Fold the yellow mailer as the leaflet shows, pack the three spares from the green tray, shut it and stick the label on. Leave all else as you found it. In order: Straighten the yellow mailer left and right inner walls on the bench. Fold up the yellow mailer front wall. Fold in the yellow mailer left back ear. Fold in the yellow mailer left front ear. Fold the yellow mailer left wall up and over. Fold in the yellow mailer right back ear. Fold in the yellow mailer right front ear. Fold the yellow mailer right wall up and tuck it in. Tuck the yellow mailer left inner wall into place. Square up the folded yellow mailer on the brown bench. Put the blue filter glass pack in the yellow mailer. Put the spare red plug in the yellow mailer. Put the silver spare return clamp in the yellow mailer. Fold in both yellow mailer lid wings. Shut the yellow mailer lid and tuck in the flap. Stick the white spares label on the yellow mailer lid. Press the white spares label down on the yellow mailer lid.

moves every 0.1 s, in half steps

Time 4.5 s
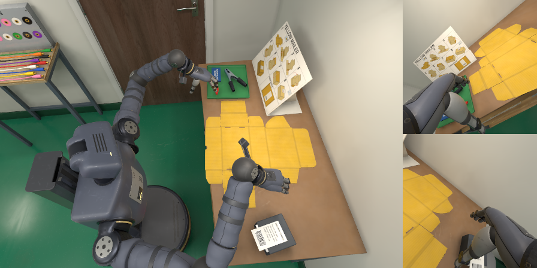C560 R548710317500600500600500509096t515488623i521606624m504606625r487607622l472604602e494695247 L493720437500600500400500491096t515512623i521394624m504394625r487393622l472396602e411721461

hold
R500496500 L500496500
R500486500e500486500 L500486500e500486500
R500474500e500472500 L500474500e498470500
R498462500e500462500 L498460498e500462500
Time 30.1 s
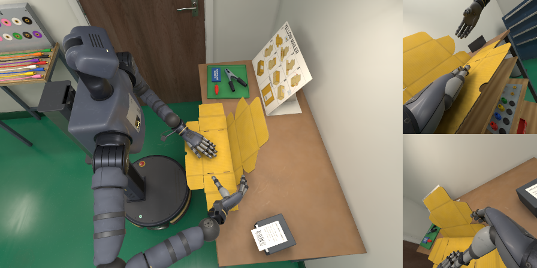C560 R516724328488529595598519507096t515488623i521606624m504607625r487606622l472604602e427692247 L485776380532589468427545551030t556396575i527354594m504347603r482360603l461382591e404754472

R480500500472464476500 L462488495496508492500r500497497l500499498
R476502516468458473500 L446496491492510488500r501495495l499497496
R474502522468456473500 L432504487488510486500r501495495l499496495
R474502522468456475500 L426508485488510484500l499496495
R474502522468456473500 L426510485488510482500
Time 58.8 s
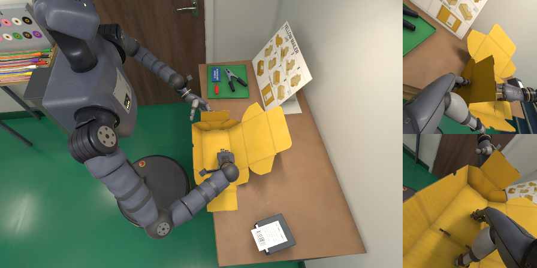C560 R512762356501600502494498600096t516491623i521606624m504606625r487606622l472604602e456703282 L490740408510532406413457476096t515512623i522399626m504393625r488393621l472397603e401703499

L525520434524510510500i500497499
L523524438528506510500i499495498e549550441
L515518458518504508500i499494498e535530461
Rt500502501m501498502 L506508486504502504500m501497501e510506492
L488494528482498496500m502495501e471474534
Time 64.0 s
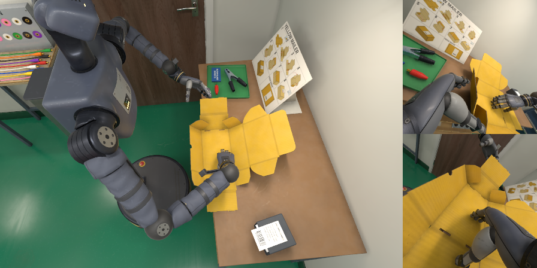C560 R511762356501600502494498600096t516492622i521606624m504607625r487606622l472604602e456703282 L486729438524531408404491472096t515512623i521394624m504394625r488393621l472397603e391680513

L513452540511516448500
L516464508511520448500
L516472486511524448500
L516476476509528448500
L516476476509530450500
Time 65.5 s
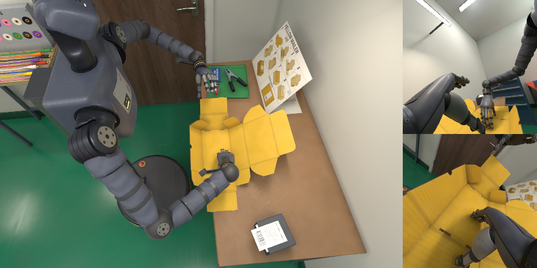C560 R511762356501600502494498600096t516492622i521606624m504607625r487606622l472604602e456703282 L493710424503552415458578547096t515512623i521394624m504394625r488393621l472397603e417685511

Rm502500502 L493506454532488503500
L491510454532482507500
L491510466524482508500
L496508478514486508500
L498506484510488506500e508486504
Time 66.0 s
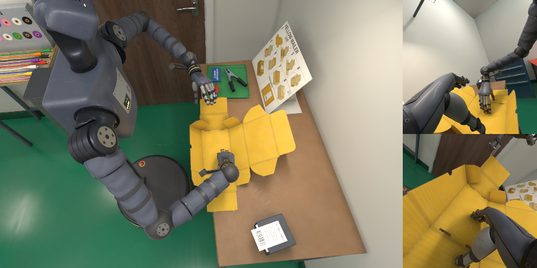C560 R511762356501600502494498600096t516492622i521606624m504607625r487606622l472604602e456703282 L490713414509571430448563557096t515512623i521394624m504394625r488393621l472397603e420677514

L498506486510490506500e514482504
Rm501500501 L498506484510490506500e522472506
L498508482512490508500e536458507
L498506482510490508500e548446505
L498502480506492506500
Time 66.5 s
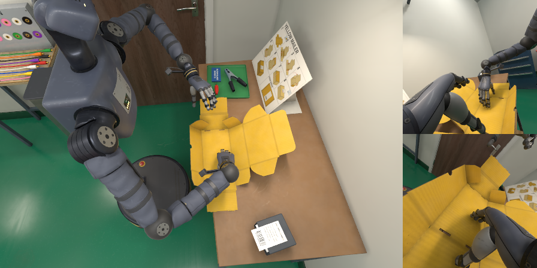C560 R511762356501600502494498600096t516492622i521606624m504606625r487606622l472604602e456703282 L489715409511578439438554558096t515512623i521394624m504394625r488393621l472397603e427668516

L498504482506492506500
L498508492510492506500e562424493
L500508496510492506500e554434489
L498508492508492506500e548452483
L498508492508492506500
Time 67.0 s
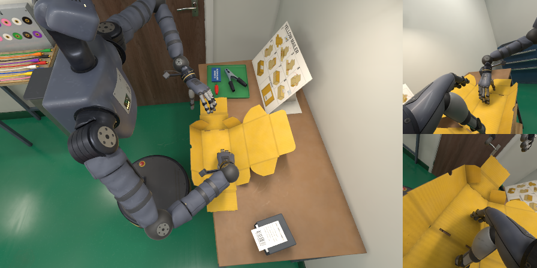C560 R511762356501600502494498600096t516492622i521606624m504607625r487606622l472604602e456703282 L488716406512583445431547556096t515512623i521394624m504394625r488393621l472397603e442652513

L500506492508492506500
L500508490510492506500
L500508488510492506500
L500506488508492506500
L498508488508490508500
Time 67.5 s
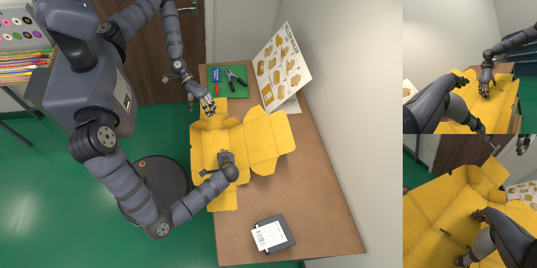C560 R511762356501600502494498600096t516492622i521606624m504607625r487606622l472604602e456703282 L487718404511587453425539553096t515512623i521394624m504394625r488393621l472397603e452644508

L495514468520478516500
Rm502500500 L491524450534466523500
L487536440540462527500e624474350
L483546434540464525500e598524358
Rt499500500 L475564436532478517500e572566375
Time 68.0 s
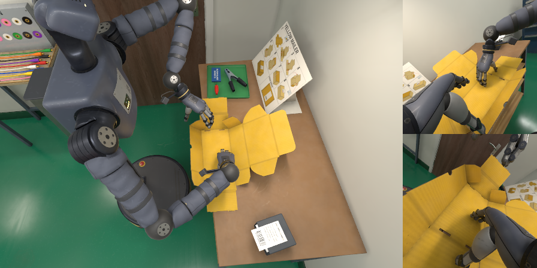C560 R512762356501600502494498600096t516492623i521606624m504607625r487606622l472604602e456703282 L484726393502598481407509536096t515512623i521394624m504394625r488393621l472397603e479639478

L471584444520490508500e546586389
L481596462512498502500e521594424
L494600480512500500500e496612470
Rm501500502 L502596494512500500500e480612496
L504590500512500500500e472602502
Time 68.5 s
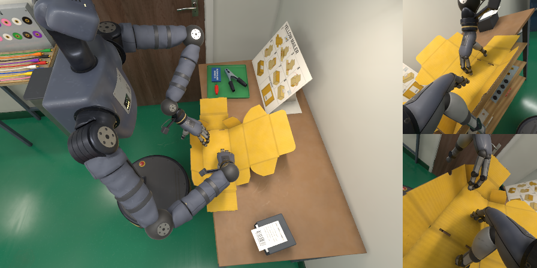C560 R511762356501600502494498600096t515492622i521606624m504606624r487606622l472604602e456703282 L479748384499600495406501533096t515512623i521394624m504394625r488393621l472397603e483666462

L516562500508500502500e478564502
L530530502504500504500e494514504
L538508501502500506500
L540498501502500510500
L538498501504500512500
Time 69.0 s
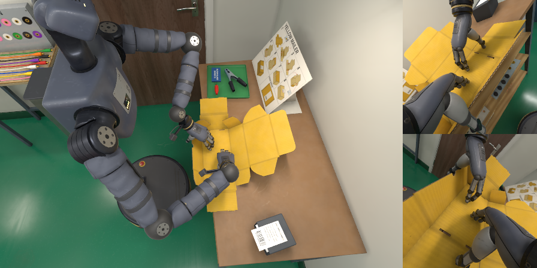C560 R511762356501600502494498600096t515492622i521606624m504606625r487606622l472604602e456703282 L486759385494600502406494533096t516515622i521394624m504394625r488393621l472397603e481671462

Rt501500500 L538502501504500512500
Rm502500501 L528514502504500510500t499495502
Rm503500501 L518528502502500506500t499493502
L512530502t500490503e494522500
L508526502t500490503
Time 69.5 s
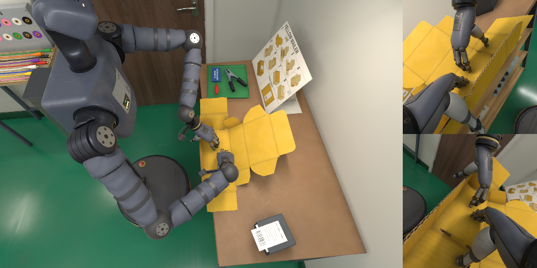C560 R511762356501600502494498600096t515492622i521606624m503606625r487606622l472604602e456703282 L491760385488599504407488533096t515513622i521394624m503396624r488393621l472397603e482669461

Lt501494502
Rt501500500 Lm501496501
Lt501499501m501495502
Lt500501500
Lt500502499m501493501
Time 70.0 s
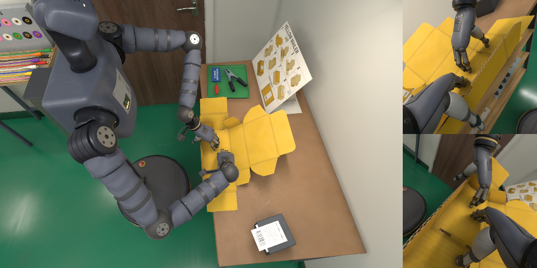C560 R511762356501600502494498600096t515492622i521606624m504606625r487606622l472604602e456704282 L491760384490599503406490533096t516508624i521394624m504397625r488393621l472397603e482670462

L500514502502500508500t499503499
Rt502500500 Lm501492500
Lt499503499m501491500
Lt500502499
Lt500502499m501490500
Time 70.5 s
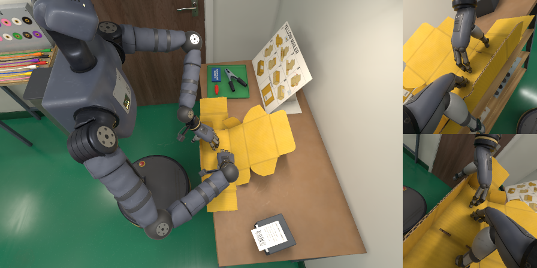C560 R511762356502600502494498600096t515492622i521606624m504606625r487606622l472604602e456704282 L491760385490599504406490533096t515512623i521394624m504397625r488393621l472397603e482670462

Lm501490500
Lt500501500m501489500
Rm503501500
Lm501488499
L502516502
Lt500499500m501487498
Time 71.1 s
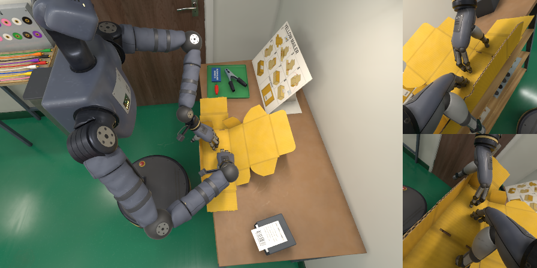C560 R511762356501600502494498600096t515492622i521606624m505607625r487606622l472604602e456704282 L491760385491599504406490533096t515514622i521394624m504396626r488393621l472397603e482670462

Rt503500500 Lt500498500
Rm501499501 Lm501487498
Rm501499502 Lt500499500
Rm501498502 Lm501486498
Lt500499501
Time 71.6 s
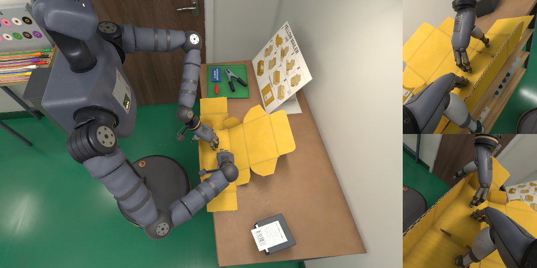C560 R511762356501600502493498600096t516492622i521606624m505608625r487606622l472604602e456704282 L490760385490599504406490533096t515512623i521394624m504395626r488393621l472397603e482670462

Rm501498502 Lm501486497
Rm500498501 Lt500498500
Rm500497501
Lm500494499
Lt500499500m500497500
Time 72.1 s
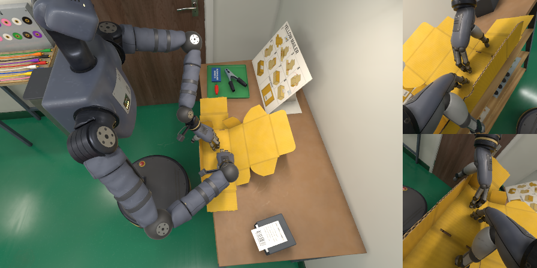C560 R511762356501600502493498600096t516492622i521606624m505608625r487606622l472604602e456704282 L491760384490599504406489533096t515510623i521394624m505385623r488393621l472397603e482670462

Rm500497502 Lm500500501
Rm500496502 Lt500498501m500502502
Lm500503502
R500512496 Lt501498500m500505502
R498482492494502502500m499496501 Lm500506502
R498446482496504502500t500499501 Lm500507502
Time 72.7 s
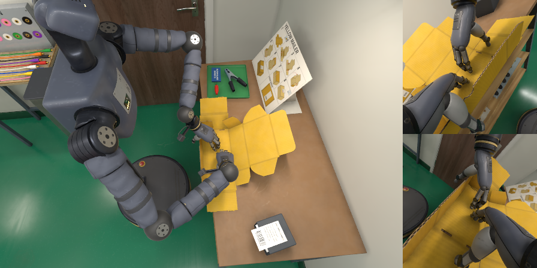C560 R510759355501600501494499600096t518492622i521606624m504604626r487606622l472604602e456703281 L491760384490599503406490534096t516508623i521394624m505388624r488393621l472397603e482670462

R503426452498504502500t498497501m500499500 Lm499508503
R507434420500504502500t498496500m500502499 Lt500499501m499508503
R509448410506510506500 Lm499509503
R513460416514518514500t499499500m500502499 Lm499510503
R519474434522528522500 Lt499499500m499511503
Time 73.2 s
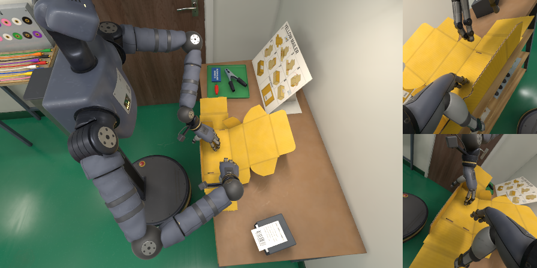C560 R512744335494599508505492600096t515488623i521606624m504606625r487606622l472604602e451693268 L491760384490599503406490534096t516508624i521394624m504389624r488393621l472397603e482670462

R523484452528536526500 Lm499512503
R523490462532542529500 Lm499513503
R523492462534542529500
R523492462536542529500 Lt500501500m499514503
R521492464536544529500
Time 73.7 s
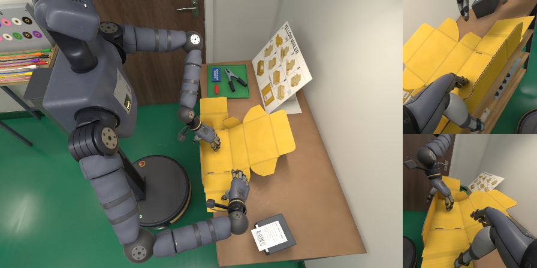C560 R518740325479587545547469583096t515488623i521606624m504606625r487606622l472604602e445694266 L492760384491600503406490534096t515508623i521394624m504390625r488393621l472397603e482670462

R519494464535544531500 Lm500515503
R519494466533542531500 Lm500515502
R520496470531540534500e482506498 Lt500499500m500516502
R520500474527540536500e484502496
R520502478523538538500e486500496 Lm499515502
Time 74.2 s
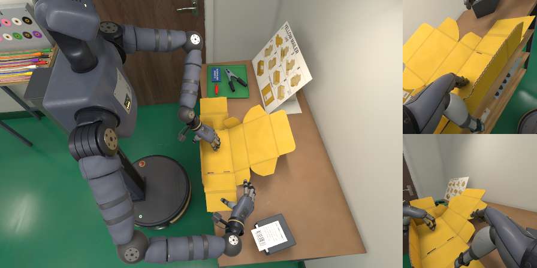C560 R522737319479565573581469551096t515488623i521606624m504606625r487606622l472604602e439696265 L492760384491600503406490534096t515508623i521394624m504394625r488393621l472397603e482670462

R520504484519536540500
R520506492515532544500
R520512496513528548500 Lm500511503
R522514500509526552500 Lm500510503
R522516506505524556500 Lm500509503
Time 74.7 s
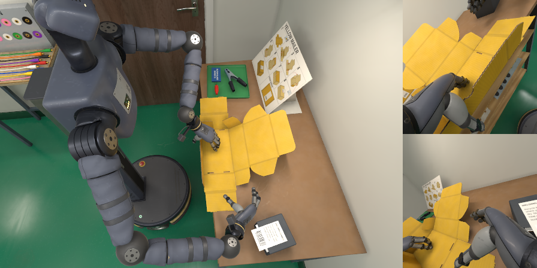C560 R528739317479543588598509520096t515488623i521606624m504606625r487606622l472604602e439695264 L492760384491600503406490534096t516508623i521394624m504397626r488393621l472397603e482670462

R524518510503520558500 Lm500508502
R524520512503518560500
R522522514501516560500 Lm500507502
R520522518501516558500 Lm500506502
R514520530501514548500e538490513
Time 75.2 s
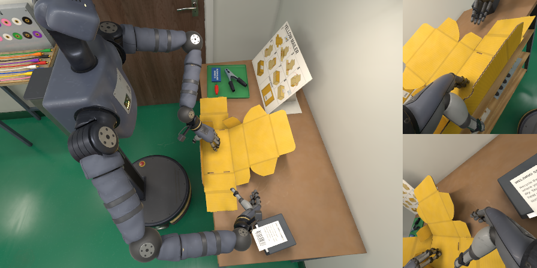C560 R533744321474528592581558505096t515488623i521606624m504606625r487606622l472604602e450691266 L492760384491600503406490534096t516508623i521394624m504397626r488393621l472397603e482670462

R505518546501510536500 Lm500505502
R493518562500506520500 Lm500504501
R481516572500502508500
R465510557500502502500 Lm500503501
R453502533
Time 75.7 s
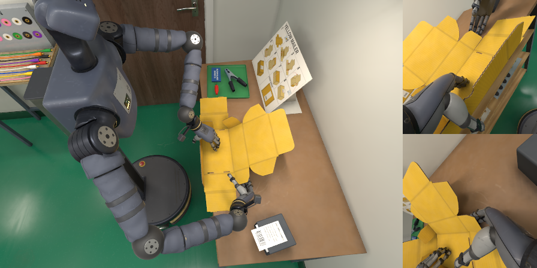C560 R529747335474524594573569503096t515488623i521607624m504606625r487606622l472604602e451692268 L492760384491599503406490534096t516508623i521394624m504396625r488393621l472397603e482670462

R448486519500506500500 Lm500503502
R450470519500508500500i501499501 Lt501500500m500502502
R456466529500510500500
R465470541500514500500 Lm500502502
R473480552500514498500 Lt500499500m500502502
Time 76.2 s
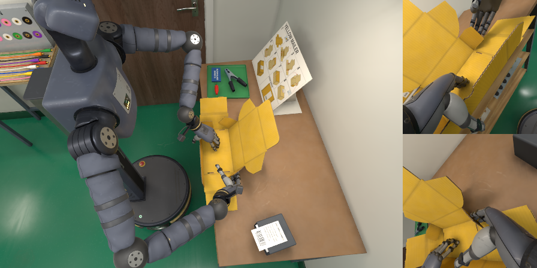C560 R516740343484525596573568494096t515488623i521607624m504607625r487607622l472604602e442685259 L492760384491599504406490533096t516508623i521394624m504395626r488393621l472397603e482670462

R479490558502514494500i500498501m500498501e504486494 Lm500501501
R489502560502512484500i500497501
R497514560504510472500 Lt499500500
R503524552503506458500 Lm501501501
R507530540503502450500 Lm501500502
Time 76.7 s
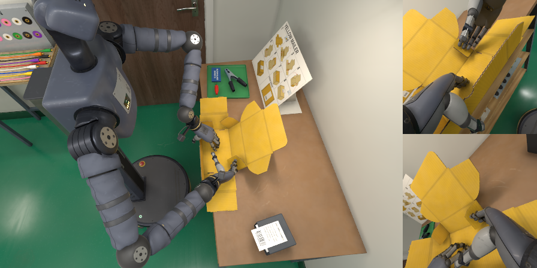C560 R514742357498525597585552489096t515488623i521602625m504606626r487607622l472604602e443688261 L491760384491599504406490533096t516508623i521394624m504395625r488393621l472397603e482670462

R506520522501500466500i500503499m500501500
R504506504500500492500i500504499
R500490484498500524500r500501500e492490488
R497478466499500544500e494470476 Lm500500501
R495478446499496542500r500501500e488464472
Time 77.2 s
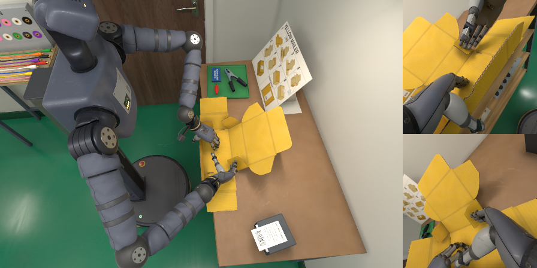C560 R514741355497525597582556489096t515488623i521606624m504606626r487607622l472604602e442688261 L491760384491600503406490533096t516508623i521394624m504394626r488393621l472397603e482670462

R497482432498492528500m500500499e480466474 Lm500499501
R497490448500494514500
R502496478500498506500
hold
hold
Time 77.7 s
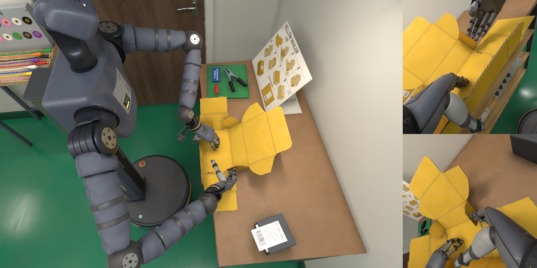C560 R513739346491524597576564491096t515488623i521606624m504606625r487607622l472604602e439683257 L491760384491600503406490533096t516508623i521394624m504394626r488393621l472397603e482670462

hold
Lm500498500
hold
R506502500
hold
hold
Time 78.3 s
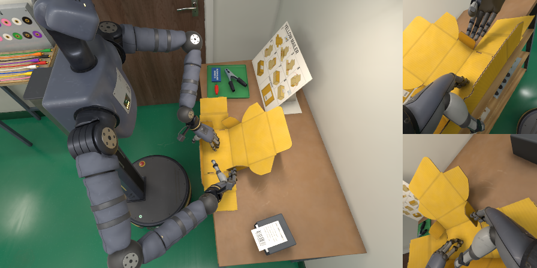C560 R513739346491524597576564491096t515488623i521606624m504606625r487607622l472604602e439683257 L491760384490599504406490533096t516508623i521394624m504394625r488393621l472397603e482670462

hold
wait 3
R493498464500496504500 Lm500498502
R479496428500496506500
R449500427500504500500
R423506447502510492500
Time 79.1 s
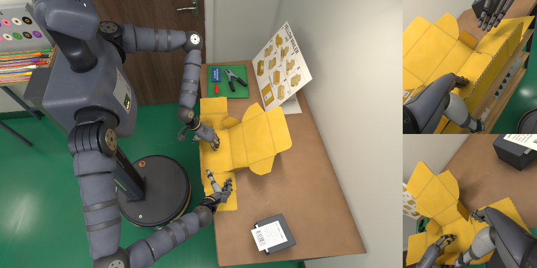C560 R507739335490524597575565491096t515488623i521606624m504606625r487607622l472604602e432677252 L491760384491599503406490533096t516508623i521394624m504394626r488393621l472397603e482670462

R423508469502512490500
R438510483502512490500
R446512491502512490500 Lm501498500
R446512491502512492500e426508503
R438512489502514490500e404518514
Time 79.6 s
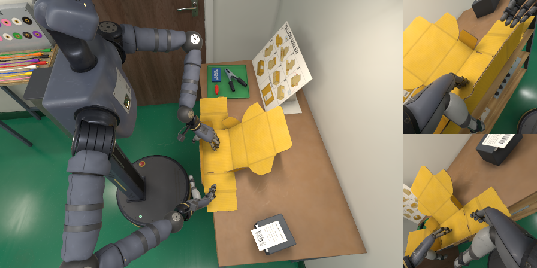C560 R490741330504523597580558483096t515488623i521606624m504606625r487607622l472604602e414672249 L491760384491599503406490533096t516508623i521394624m504394625r488393621l472397603e482670462

R426514489502516488500
R416516489502516486500
R426518511502514488500 Lm500497501
R449522541502510492500
R485518552
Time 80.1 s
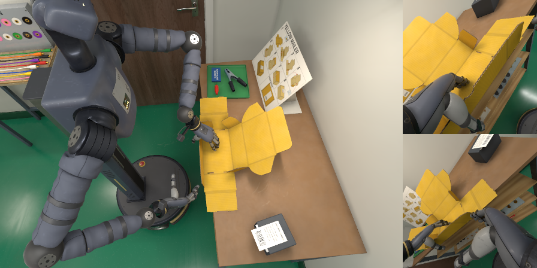C560 R471745332519521596583549473096t515488623i521606624m504606625r487607622l472604602e382681261 L491760384490599504406490533096t516508623i521394624m504393625r488393621l472397603e482670462

R519512544500498502500
R544508527500494504500
R560502513498494504500
R564498511498492506500
R562498519498490506500 Lt499502501
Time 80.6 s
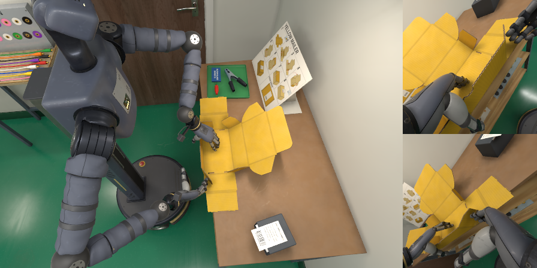C560 R481746339515522597583551476096t515488623i520604625m504606625r487607622l472604602e401684256 L491760384491599504406490533096t516507623i521394624m504393625r488393621l472397603e482670462

R554498529498490506500 Lt500503500
R545498537498490506500i501502499 Lt500504500m501499501
R533500545498490506500 Lt500503499
R519502554496488504500
R497502554496480496500i501501500
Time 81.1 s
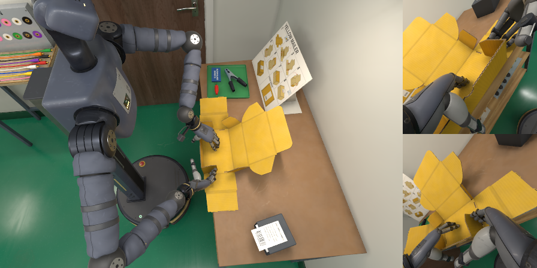C560 R491746352503524597583554484096t515488623i521606624m504607625r487607622l472604602e428681253 L491760384491599504406490533096t515512623i521394624m504393625r488393621l472397603e482670462

R475502546496470486500m500500501
R469502533498474484500
R482500516500486490500i500499501
Rr500498500
Rr500497501 Lm501499500
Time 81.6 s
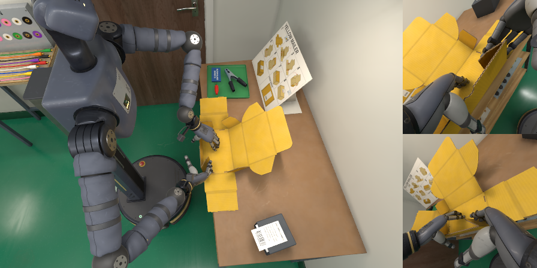C560 R485746357491526596589546496096t515488623i522605625m504607626r487609621l472604602e429684255 L491760384491600504406490533096t515513623i521394624m504393625r488393621l472397603e482670462

hold
Rr501496501
Lt499499500
Lt499498500
Rr500497501 Lt500497500m500500502
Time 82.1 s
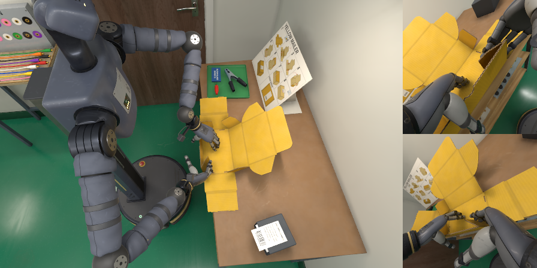C560 R485746357491526596589546496096t515488623i521604625m504606626r488607621l472604602e429684255 L491760384490599504406490533096t515511623i521394624m504393624r488393621l472397603e482670462

R502500502 Lt500496501
hold
R502500502
hold
Lt500499500
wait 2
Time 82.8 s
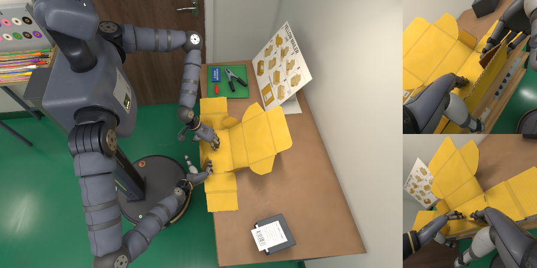C560 R485746357491526596589546496096t515488623i521604625m504606626r488607622l472604602e429684255 L491760384491599504406490533096t515508623i521394624m504393625r488393621l472397603e482670462

Lm501500501
hold
Rr499498501
hold
hold
hold
Lt500499500
hold
Rr500499500
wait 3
Lm500501502
Lt501500500
Rr501499500
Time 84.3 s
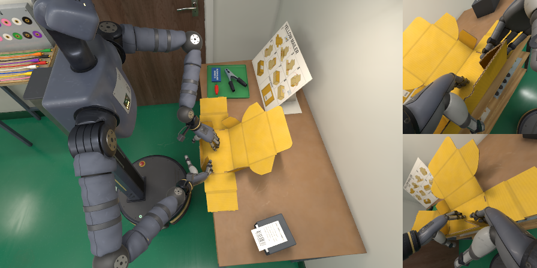C560 R485746357491526596589546496096t515488623i521604625m504606626r487607622l472604602e429684255 L491760384491600504406490533096t516508623i521394624m504394625r488393621l472397603e482670462

hold
hold
Lt499500500
hold
Lm501500501
Rr499499501
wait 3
R516498470502512510500r500498500
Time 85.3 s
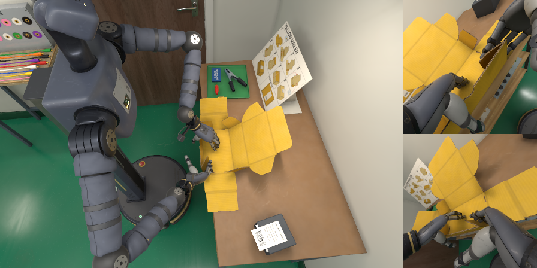C560 R485746357492526596588547495096t515488623i521604625m504606626r487607622l472604602e429684255 L491760384491600503406490533096t516508623i521394624m504394625r488393621l472397603e482670462

R527494442502524518500
R519494430502522512500
R503496434502514504500r500501500
R493498434502512502500
R489498436504522504500
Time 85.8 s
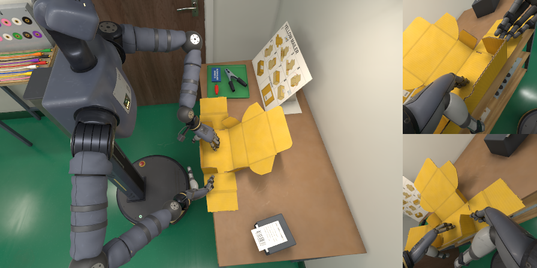C560 R488744339507523597582554481096t515488623i521604625m504606626r487607622l472604602e417678251 L491760384491600504406490533096t516508623i521394624m504394625r488393621l472397603e482670462

R485502438506532508500 Lt499499500
R479506450506544514500
R477508466508554518500
R478510474508558520500e450498509 Lm500500501
R478510476508558522500e468498507
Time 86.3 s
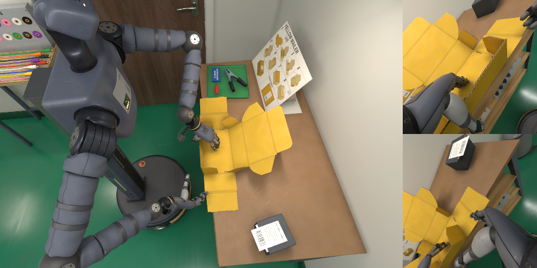C560 R483745328542521588561565455096t515488623i521604625m504606626r487607622l472604602e398677253 L491760384491600504406490533096t515508623i521394624m504393625r488393621l472397603e482670462

R480514480508556520500e476506508
R482522482508550518500
R492544488506532512500
R502566496502516506500
R518564502
